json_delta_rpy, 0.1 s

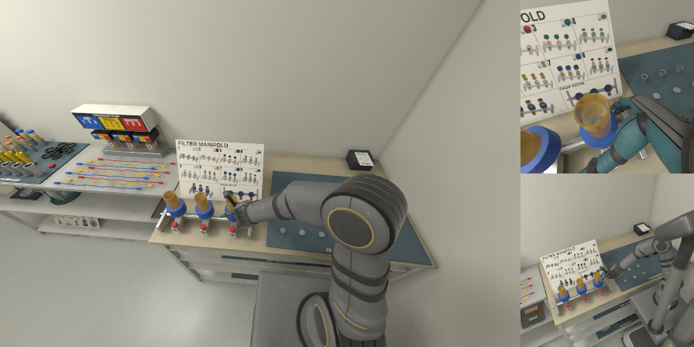R 372 316 946, 10 71 -70, 73 -53 -43, 81, tips 12 -17 100, 18 97 100, 3 98 100. Base. Camera 18 168 1551, 68 8 -73, 11 -99 0

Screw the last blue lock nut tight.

{"arm": {"position": {"x": 2.3, "y": 0.3, "z": -2.9}, "rotation": {"roll": -1.5, "pitch": -2.4, "yaw": -2.4}, "thumb": {"thumb_x": -0.1, "thumb_y": 0.5, "thumb_z": 1.4}, "index": {"index_x": -0.1, "index_y": -1.9, "index_z": 1.7}, "middle": {"middle_x": 0.0, "middle_y": -3.8, "middle_z": 0.7}}}
